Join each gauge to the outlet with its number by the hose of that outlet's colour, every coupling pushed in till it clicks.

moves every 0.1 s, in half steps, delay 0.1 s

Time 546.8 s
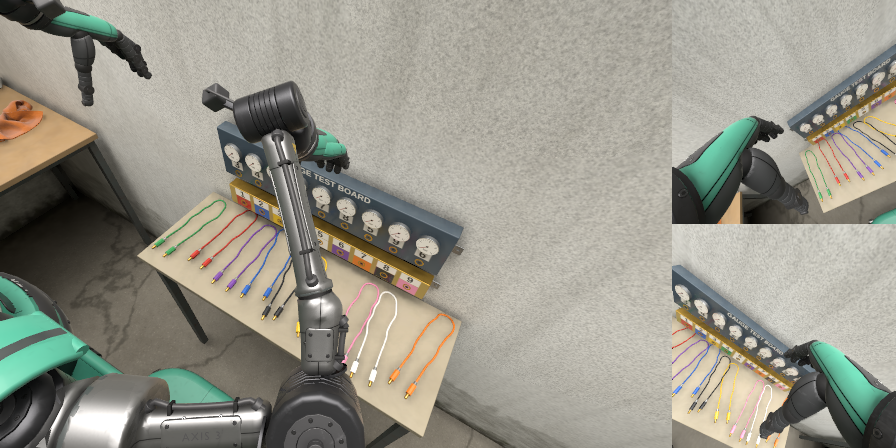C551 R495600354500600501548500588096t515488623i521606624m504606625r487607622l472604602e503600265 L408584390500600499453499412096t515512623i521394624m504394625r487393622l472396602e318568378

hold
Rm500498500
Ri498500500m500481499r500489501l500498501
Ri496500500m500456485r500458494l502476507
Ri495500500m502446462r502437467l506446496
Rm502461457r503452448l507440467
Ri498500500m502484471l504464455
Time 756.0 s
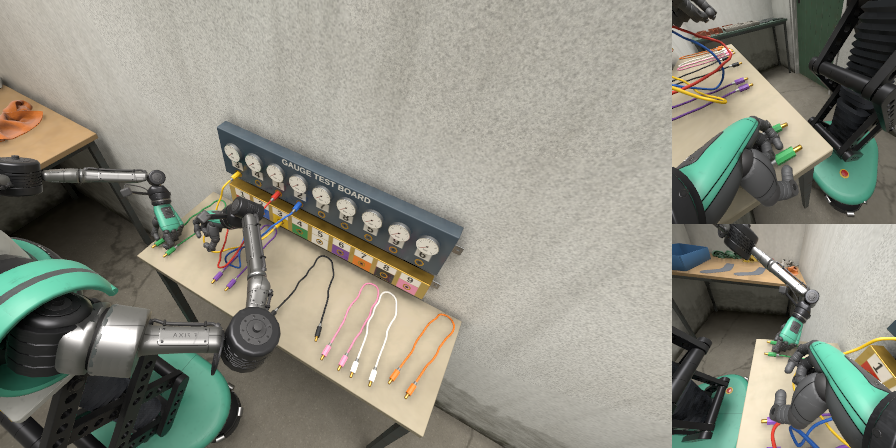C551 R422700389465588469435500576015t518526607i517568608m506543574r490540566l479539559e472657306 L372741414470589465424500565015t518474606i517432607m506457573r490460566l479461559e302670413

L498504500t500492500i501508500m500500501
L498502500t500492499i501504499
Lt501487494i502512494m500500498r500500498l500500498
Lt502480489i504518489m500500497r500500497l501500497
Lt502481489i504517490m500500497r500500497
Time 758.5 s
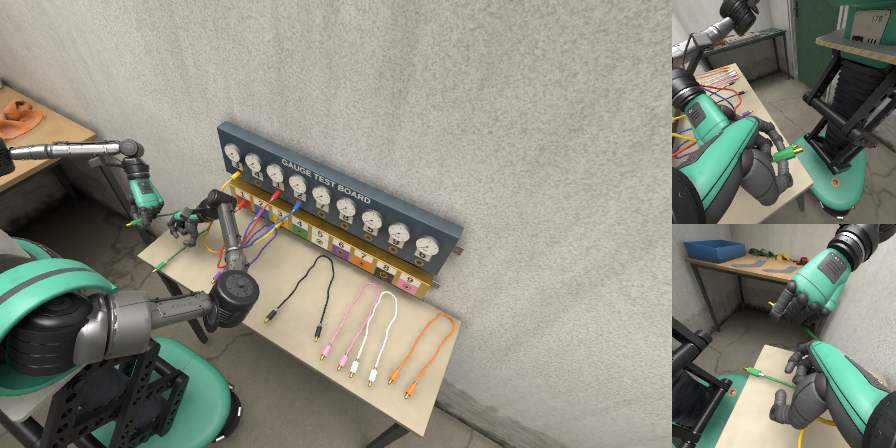C551 R395720404474588460416501555015t518526607i517568608m506543574r490540566l479539559e454668336 L368705406469588465424500565001t516464605i519440607m506455562r490457556l478458551e287656417

R463538519 Lt503491496i501510495m500499499
R479536512502498500500
R490530505 Lm500501501r500501500l500501500
R496518500
hold
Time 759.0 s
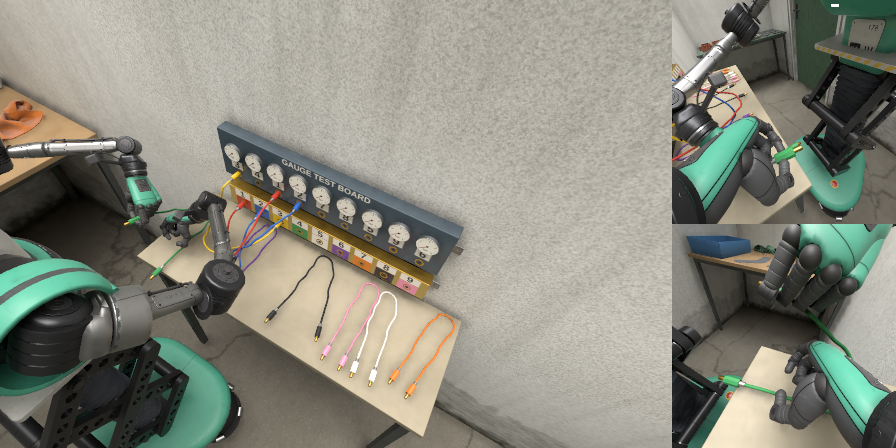C551 R389730408476588460414500552015t518526607i517568608m506543574r490540566l479539559e447672340 L367703406469588465424500565002t517465605i518440608m506455562r490457555l478458550e287656417

R500500500
hold
R502498498
R503496484500496500500
R505494467500494500500
R506494449500490500500
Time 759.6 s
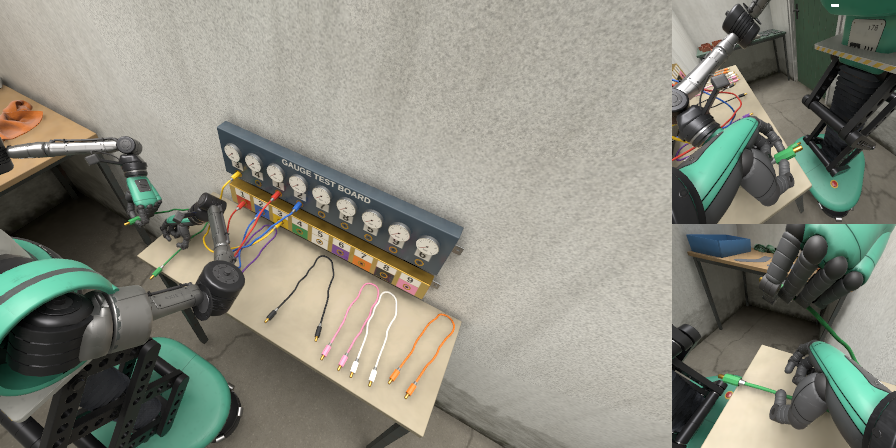C551 R389729406476588459414500550015t518526607i517568608m506543574r490540566l479539559e449672338 L367703406469588465424500565002t517465605i518440608m506455562r490457555l478458550e287656417

R505494439500486500500
R497498442500484500500
R490502451500484500500e513498485
R483506467500486500500 L500500500
R482506481500488500500
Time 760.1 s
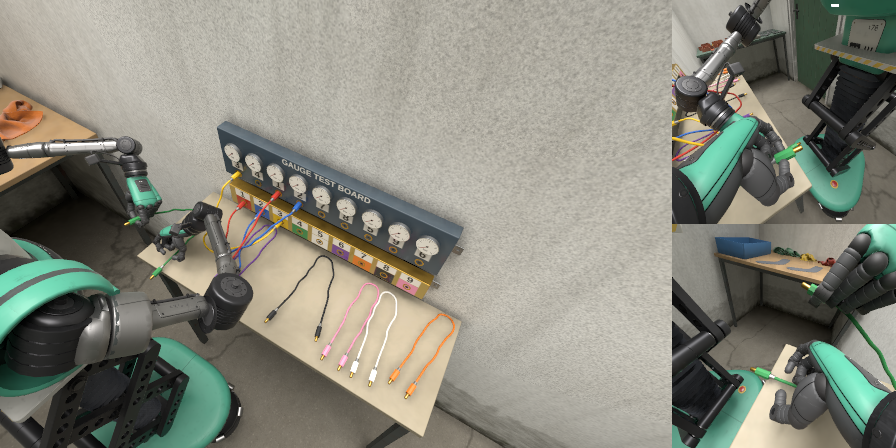C551 R388729392482589457408500540015t518526607i517568608m506543574r490540566l479539559e454672332 L367703406469588465424500565002t517465605i518440608m506455562r490457555l478458550e287656417

R487506491498492500500
hold
hold
hold
R487510493508500499500
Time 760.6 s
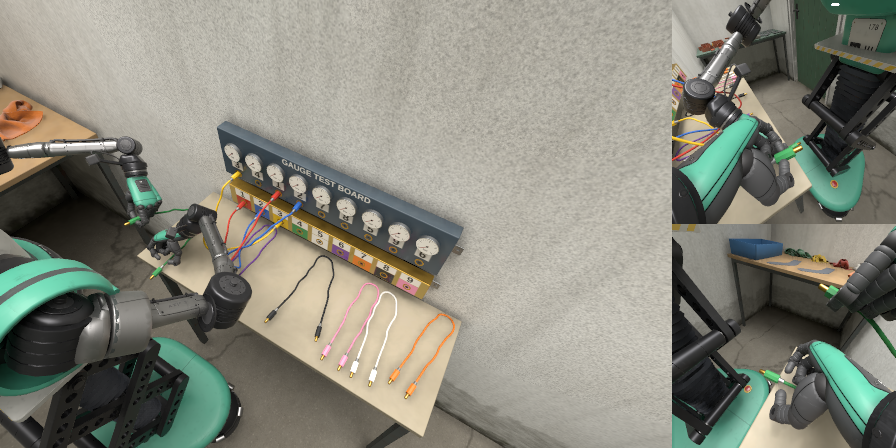C551 R386730391484588456406500535015t518526607i517568608m506543574r490540566l479539559e453672333 L367703406469588465424500565002t517465605i518440608m506455562r490457555l478458550e287656417

R475522486516498497500
R468530481520498494500 Lt500490496i502510494r500500501l501500501
R471532484520498494500
R479534488514500495500
R487532491508500497500
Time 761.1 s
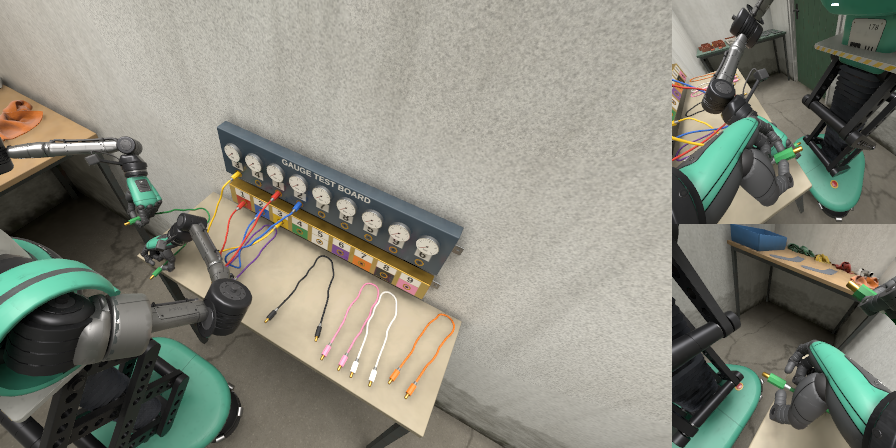C551 R380737388488594468406499534015t518526607i517568608m506543574r490540566l479539559e453675329 L367703406469588465424500565002t515465605i518440608m506455562r490457556l478458551e287656417

R494526497
R498518500
R500510500
hold
hold
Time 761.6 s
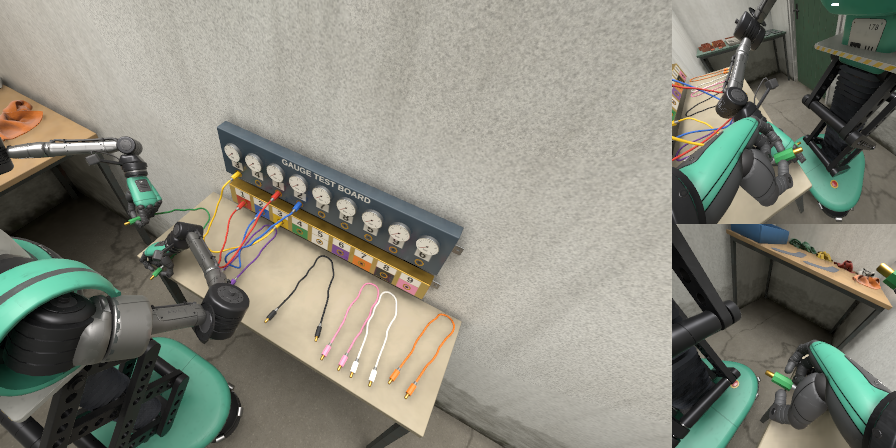C551 R379742388488595470406499534015t518526606i517568608m506543574r490540566l479539559e451677329 L367703406469588465424500565002t515465605i518440608m506455562r490457556l478458551e287656417

Rt500504500i501494500
Rt500510500i501490500
Rt499503499i500497499r500500499
Rt501513494i502489493m500500498r500500497l500501498
Rt502523486i504480485m500500497l501500497
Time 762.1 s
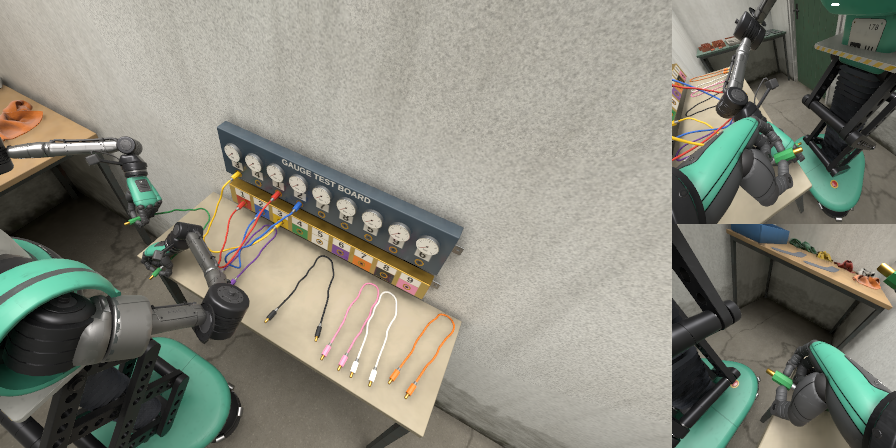C551 R379742388489595470406500534006t518531606i518561607m506544574r490540566l479539559e451677329 L367703406469588465424500565002t515465605i518440608m506455562r490457556l478458551e287656417

Rt504530480i506476481m500500497r500500497l501501497
Rt504527481m500500497r500500497l501501498
Rt505528480i506473480m500500497r500500497l500500498
Rm500500497r500500497l500500498
Rm500500497r500500497l500500498
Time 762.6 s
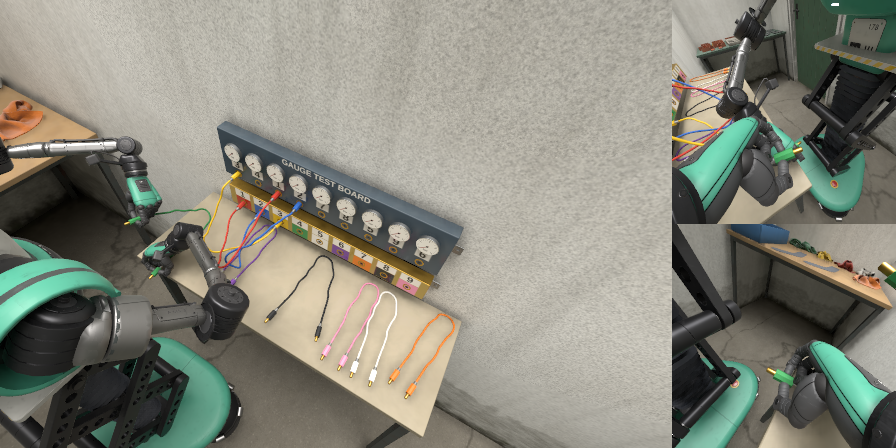C551 R379742388489595470406500534000t518537604i518560606m506544568r490540560l479540555e451677328 L367703406469588465424500565002t515465605i518440608m506455562r490457556l478458551e287656417

Rt504526480i507471478m500500497l500501498
Rt504525481i507472479m500500497r500501498l500501498
hold
Rt504524483i507473480m500501498r500501498l500501498
R500496500t504523484
